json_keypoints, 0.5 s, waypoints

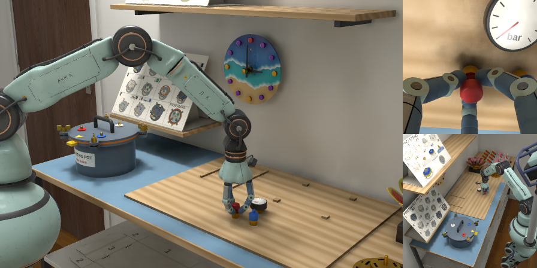R 462 -386 37, 0 -1 -100, -43 -90 1, 11, tips 0 -13 146, 13 8 147, -11 6 146. Base. Camera -556 -1195 658, 70 65 -29, 68 -74 0
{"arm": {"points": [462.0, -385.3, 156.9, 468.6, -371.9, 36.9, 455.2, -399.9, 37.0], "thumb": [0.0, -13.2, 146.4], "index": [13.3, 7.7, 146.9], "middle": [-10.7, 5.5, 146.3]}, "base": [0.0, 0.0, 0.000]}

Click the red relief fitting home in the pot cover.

{"arm": {"points": [461.9, -385.5, 155.0, 466.2, -376.9, 34.9, 457.6, -395.0, 35.0], "thumb": [0.0, -1.8, 140.5], "index": [-2.1, -1.8, 137.5], "middle": [2.5, -0.5, 138.2]}, "base": [0.1, 0.1, 0.000]}
